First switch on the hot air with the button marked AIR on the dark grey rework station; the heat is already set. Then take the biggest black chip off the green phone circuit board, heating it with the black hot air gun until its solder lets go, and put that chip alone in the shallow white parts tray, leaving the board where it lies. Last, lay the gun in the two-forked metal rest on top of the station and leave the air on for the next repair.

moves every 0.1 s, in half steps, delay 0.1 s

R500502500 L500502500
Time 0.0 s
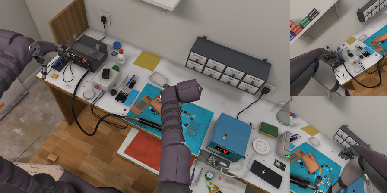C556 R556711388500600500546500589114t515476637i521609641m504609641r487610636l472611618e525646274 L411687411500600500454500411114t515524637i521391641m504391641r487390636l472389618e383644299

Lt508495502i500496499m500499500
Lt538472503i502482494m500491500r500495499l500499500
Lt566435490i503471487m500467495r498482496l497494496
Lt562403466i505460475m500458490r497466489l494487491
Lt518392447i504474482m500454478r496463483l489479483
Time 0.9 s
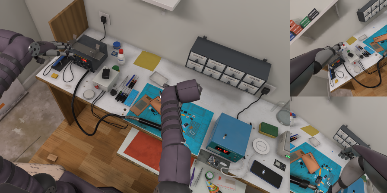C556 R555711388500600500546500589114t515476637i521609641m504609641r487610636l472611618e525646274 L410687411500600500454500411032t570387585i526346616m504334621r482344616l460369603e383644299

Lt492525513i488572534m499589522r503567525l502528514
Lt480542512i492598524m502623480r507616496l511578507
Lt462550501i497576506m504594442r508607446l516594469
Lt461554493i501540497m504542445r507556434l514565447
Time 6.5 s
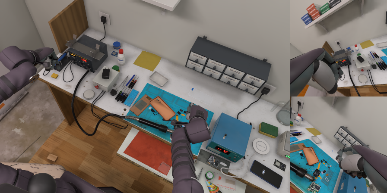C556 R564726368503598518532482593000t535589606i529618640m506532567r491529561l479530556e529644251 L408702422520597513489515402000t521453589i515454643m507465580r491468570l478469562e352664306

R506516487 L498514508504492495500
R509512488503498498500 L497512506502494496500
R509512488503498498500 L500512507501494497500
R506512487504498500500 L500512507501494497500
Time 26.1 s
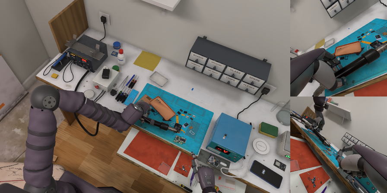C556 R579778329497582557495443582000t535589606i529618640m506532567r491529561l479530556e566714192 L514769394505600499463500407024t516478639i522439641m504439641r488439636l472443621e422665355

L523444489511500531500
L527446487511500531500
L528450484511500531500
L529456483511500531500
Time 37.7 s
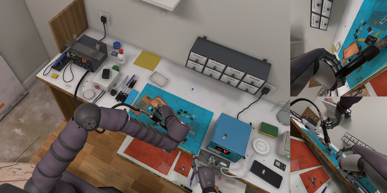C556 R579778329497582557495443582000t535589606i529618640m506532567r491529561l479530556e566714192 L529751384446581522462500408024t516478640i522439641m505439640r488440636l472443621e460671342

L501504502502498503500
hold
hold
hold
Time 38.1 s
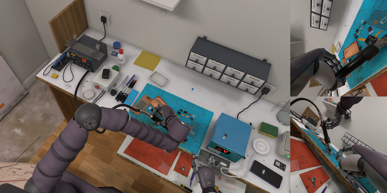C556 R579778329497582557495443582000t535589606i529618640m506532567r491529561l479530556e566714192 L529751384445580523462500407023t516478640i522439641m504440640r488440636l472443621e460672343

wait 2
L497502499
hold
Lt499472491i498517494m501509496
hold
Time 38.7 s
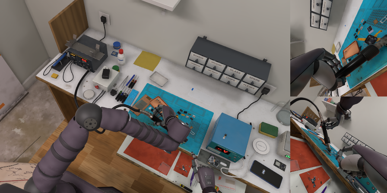C556 R579778329497582557495443582000t535589606i529618640m506532567r491529561l479530556e566714192 L529752384445580523462500407023t516478640i521439641m504440640r488440636l472443621e460672343

hold
L498500501
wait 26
Lt498472491i499516494r500505498
hold
hold
hold
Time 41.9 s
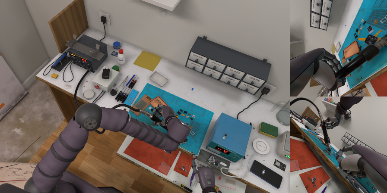C556 R579778329497582557495443582000t535589606i529618640m506532567r491529561l479530556e566714192 L528751384445580523463500407024t516478640i521439641m504440640r488440636l472443621e460672343

hold
hold
hold
hold
hold
hold
hold
hold
hold
hold
hold
hold
hold
hold
hold
hold
hold
hold
hold
hold
hold
hold
hold
hold
hold
Lm500508496
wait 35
Lm501508497r501506497
hold
hold
hold
hold
hold
hold
hold
hold
hold
hold
hold
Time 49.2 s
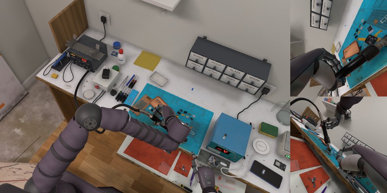C556 R579778329497582557495443582000t535589606i529618640m506532567r491529561l479530556e566714192 L528751384445580523463500407024t516478640i521439641m505439640r488440636l472443621e460672343

hold
Lr500505498
hold
hold
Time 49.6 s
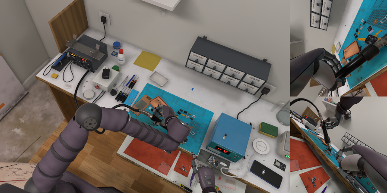C556 R579778329497582557495443582000t535589606i529618640m506532567r491529561l479530556e566714192 L528751384445580523463500407024t516478640i521439641m505439641r488441635l472443621e460672343

hold
hold
hold
L497504502499500503500
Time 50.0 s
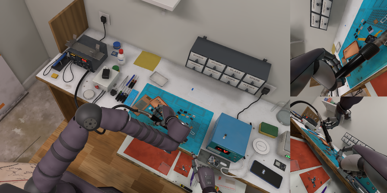C556 R579778329497582557495443582000t535589606i529618640m506532567r491529561l479530556e566714192 L528751384445580523463500407024t515478640i521439641m505439641r487442635l472443621e460672343

L493508504
L487514505500500504500
L484518505502500503500
L484518505502498503500
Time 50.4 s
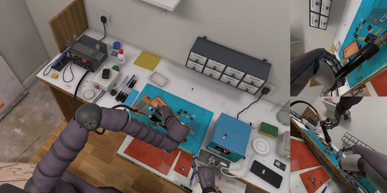C556 R579778329497582557495443582000t535589606i529618640m506532567r491529561l479530556e566714192 L528752384444580523463500407024t515478640i521439641m505439641r487442635l472443621e460672343

L489518504t500472491r501503499
L493514504
L497512502501500502500
L498508501
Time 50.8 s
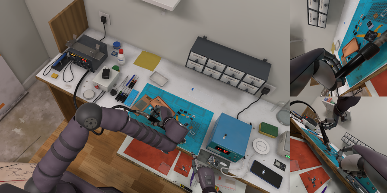C556 R579778329497582557495443582000t535589606i529618640m506532567r491529561l479530556e566714192 L526755385443579523463500407024t515478640i521439641m505439641r488441635l472443621e460672343

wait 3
Lm500509495r500502499
hold
hold
L500500500501502502500
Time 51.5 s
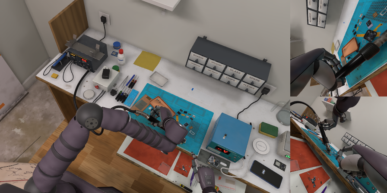C556 R579778329497582557495443582000t535589606i529618640m506532567r491529561l479530556e566714192 L525756385443579523463501407024t515478640i521439641m505439641r488441635l472443621e461673343

hold
hold
L501500502t501472491r500501500
hold
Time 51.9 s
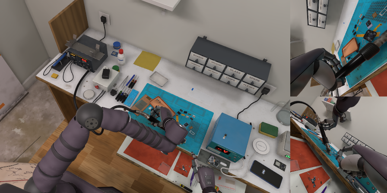C556 R579778329497582557495443582000t535589606i529618640m506532567r491529561l479530556e566714192 L526756385443578524462501407024t515478640i521439641m505439640r488441635l472443621e461673343

hold
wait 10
Lt502472491m499510495
hold
hold
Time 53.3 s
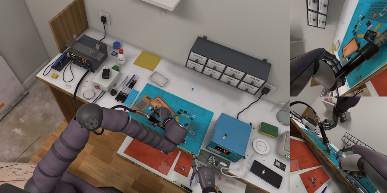C556 R579778329497582557495443582000t535589606i529618640m506532567r491529561l479530556e566714192 L526756385443578524462501407024t515478639i521439641m504439640r488441635l472443621e461673343

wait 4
L498502501498502501500
hold
L498502501500504500500
hold
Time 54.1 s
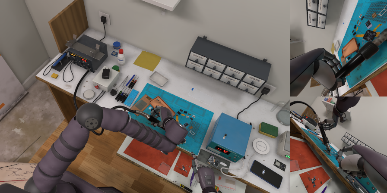C556 R579778329497582557495443582000t535589606i529618640m506532567r491529561l479530556e566714192 L526756385443578524462500408023t516478639i521439641m504439640r488442635l472443621e461673343

L499500498500504500500
hold
hold
L498502501
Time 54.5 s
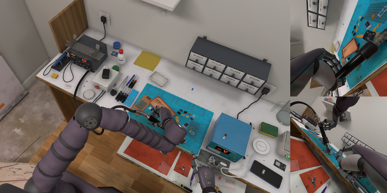C556 R579778329497582557495443582000t535589606i529618640m506532567r491529561l479530556e566714192 L526756385443578525460501408023t516478639i521439641m504439640r488442635l472443621e460672343

hold
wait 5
Li498517493m501510495r500500501
hold
hold
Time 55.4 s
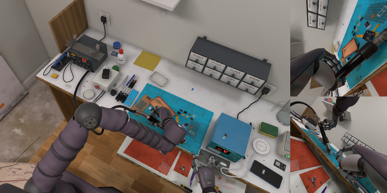C556 R579778329497582557495443582000t535589606i529618640m506532567r491529561l479530556e566714192 L526756385443578525460500409023t516477639i521439641m504439640r488442635l472443621e460672343

hold
Lt500472491i500517494r500502500
hold
hold
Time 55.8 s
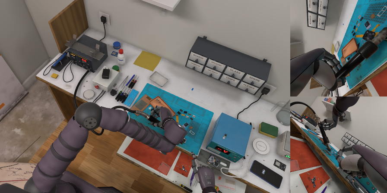C556 R579778329497582557495443582000t535589606i529618640m506532567r491529561l479530556e566714192 L526756385443578525460500409023t516477639i521439640m504439640r488442636l472443621e460672343

hold
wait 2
L500502500501500502500
hold
L500502500502500503500
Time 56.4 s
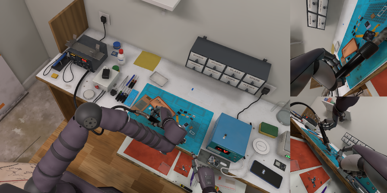C556 R579778329497582557495443582000t535589606i529618640m506532567r491529561l479530556e566714192 L526756385443578526460501409023t516478639i522439640m504439640r488442636l472443621e460672343

hold
L500500500500500504500
L500500500500500504500
L500500500500498504500
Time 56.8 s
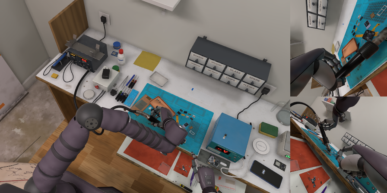C556 R579778329497582557495443582000t535589606i529618640m506532567r491529561l479530556e566714192 L526756385442577526460500409023t516478639i522439640m504439640r488442636l472443621e461673343

hold
hold
L499500503501500502500
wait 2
L498502501
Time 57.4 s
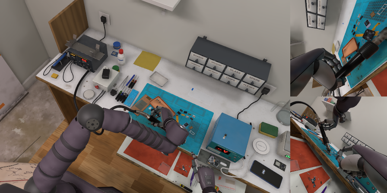C556 R579778329497582557495443582000t535589606i529618640m506532567r491529561l479530556e566714192 L526756385441576526460500408023t516478639i522439640m504439640r488442636l472443621e462673343

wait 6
Li498517494r500503499
hold
hold
hold
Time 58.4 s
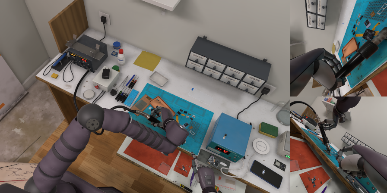C556 R579778329497582557495443582000t535589606i529618640m506532567r491529561l479530556e566714192 L526756385441576526460500408023t516477639i521439641m504439640r487443636l472443621e462673343

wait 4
L500502500500502500500
hold
hold
L498500501500502500500
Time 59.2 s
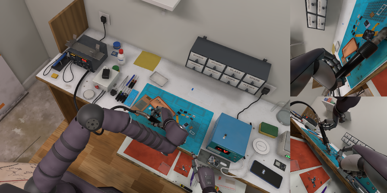C556 R579778329497582557495443582000t535589606i529618640m506532567r491529561l479530556e566714192 L526756384441576527459501409023t516477639i521439641m504439640r487443636l472443621e461673343

hold
hold
L498502501
hold
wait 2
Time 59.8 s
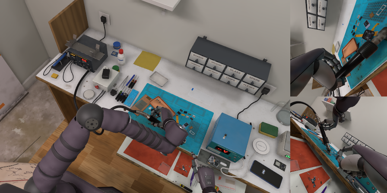C556 R579778329497582557495443582000t535589606i529618640m506532567r491529561l479530556e566714192 L526756385441576527459501409023t516477639i521439641m504439640r487443636l472443621e461673343

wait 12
Lt499472491m500509496
hold
hold
hold
hold
L498502501501502502500
hold
L500502500
hold
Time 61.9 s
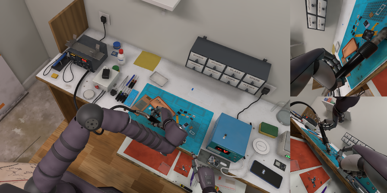C556 R579778329497582557495443582000t535589606i529618640m506532567r491529561l479530556e566714192 L526756385441576528458501409023t516477639i521439641m504439640r487443636l472443621e461673343

hold
hold
hold
hold
hold
hold
hold
hold
hold
hold
hold
hold
hold
hold
hold
hold
hold
Lt498472491r500503499
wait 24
Li499516494r501504498
hold
hold
hold
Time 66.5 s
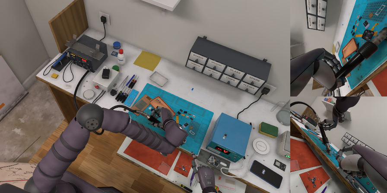C556 R579778329497582557495443582000t535589606i529618640m506532567r491529561l479530556e566714192 L526756384441576528458501409024t515477639i521439641m504439640r487442636l472443621e461673343

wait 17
L485498506498500497500
L469498514497500490500
L443504529492500479500
R498502501 L426516541490502471500
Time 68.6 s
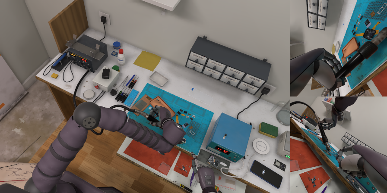C556 R579778329497582557495443582000t535589606i529618640m506532567r491529561l479530556e566714192 L523756386444578527458501409024t515477639i521439641m504439640r487442636l472443621e459671343

R495504507 L411530554486502464500e378460537
R492506514 L406544562484502461500
R483510526 L408554565483502459500
R477514536 L416558558483502459500
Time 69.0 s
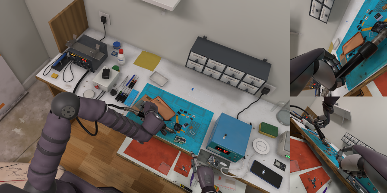C556 R578778330497582557495443582000t535589606i529618640m506532567r491529561l479530556e567712194 L510761394462590521457503410023t515477639i520439641m504439640r488443636l472443621e441665349

R473516546 L436564545486502464500r500503499
R472518551 L458566527487500470500
R472518551 L479564512491500477500
R472518551 L490554503493500483500
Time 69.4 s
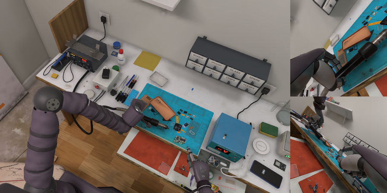C556 R574781338496582557495443582000t535589606i529618640m506532567r491529561l479530556e572700207 L501772401481597514457505410023t515477639i520439641m504439640r487443636l472443621e425664354

R474522547 L494542501496500489500
R479524543 L497528502
R484530532
R491534524 L500510500499500498500t499479494i500513496m501507497r500502499
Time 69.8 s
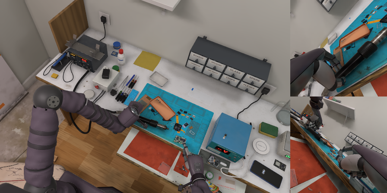C556 R570784345496582557495443582000t535589606i529618640m506532567r491529561l479530556e577696220 L501779401487599512458505410023t515477639i520439641m504439640r487442636l472443621e423667357

R496534516 Lt500493499i500504499m500503499r500501500
R498532513 Lt500501500i500499500m500499500r500499500l500499500
R501528506 Lt500503500i499497500m500497500r500497500l500496500
R500524504 Lt500505500i500495500m500495500r500495500l500494500
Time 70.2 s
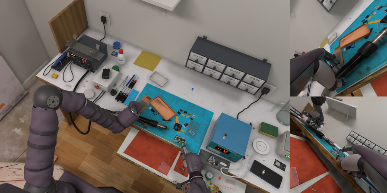C556 R569789348497582557495443582000t535589606i529618640m506532567r491529561l479530556e580699226 L501779401488599511458505409027t515479640i521437641m504438641r487442636l472442621e423667357

R501520502 Lt500511500i500489500m500490500r500492500l500485500
R500516500 L498502501t500508500i501492500m500492500r501486500
R500512500 L498498501t500504500i500496500r501490500l500490500
R500510500 L498490501m500499500r500495500
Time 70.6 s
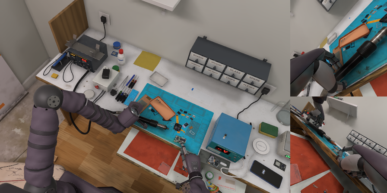C556 R569792349497582557495443582000t535589606i530618640m506532567r491529561l479530556e581702226 L501779401488599511458505410046t515489640i521428641m504428641r487430636l472427621e423668358

R500508500 L500468500i500501500
L500446500
Ri500497501 L500438500
Ri500496501 L500446500
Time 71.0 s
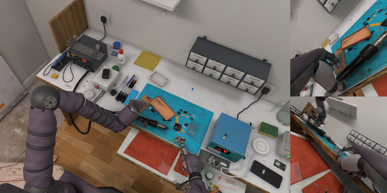C556 R569793348496582558495442582000t535589606i530620639m506532567r491529561l479530556e581704226 L501773401488599511458505409045t515488640i521428641m504428641r487428636l472425621e422665355

L500466500
Ri500495501
Ri500495502
hold
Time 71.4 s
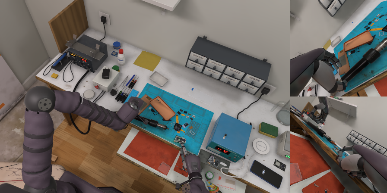C556 R569793349496582558495442582000t535589606i530619639m506532567r491529561l479530556e581704226 L501767401488599511458505410045t515488640i521429641m504428641r487428636l472425621e420661352

Ri500495502
Ri499494502
Lt500501500i500498500m500501500
Ri499493503 Lt500508502i499489502m500511495r501507497l500502500
Lt500521502i497476502m501528475r502527482l500516495
Lt501529499i495468500m502534453r503538460l502539475
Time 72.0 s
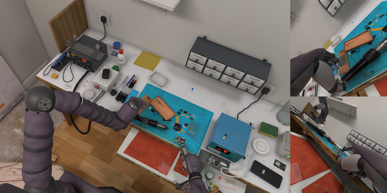C556 R569793349497582558495442581000t535589606i529619640m506532567r491529561l479530556e581704226 L501767401488599511458505410050t515493641i520422642m504435637r488432634l472427621e420661352

Lt501526496i495474497m502523449r503531446l504541455
Ri500493502 Lt500517496i497486498r502514459l505525452
Li499495499l503505468
Ri500492502 Lm500500496r501501492l502498488
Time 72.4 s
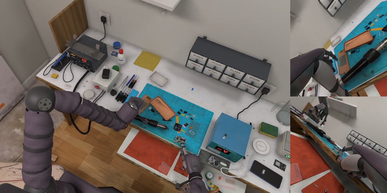C556 R569793349496582558495442581000t535589606i530618640m506532567r491529561l479530556e581704226 L501767401488599511458505409081t515524638i515391641m506465583r491469578l476470571e420661352

Lr500499494l501498495
L503500498500504500500t500490502i500512500
L511498496500510500500t500482502l500500498
L523494489498520501500t500483502i500511500
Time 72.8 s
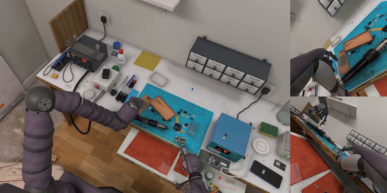C556 R569793349497582558495442581000t535589606i530618640m506532567r491529561l479530556e581704226 L501767401488599511457505410073t515519639i515398641m506465580r491468570l478468563e420661352

Ri499492503 L538490482496530500500t500487500i500511500
L550488475495538499500t500490496i500511500
L559488470495544499500t500489489i500511497
L564492467495546499500t500490487i500511489
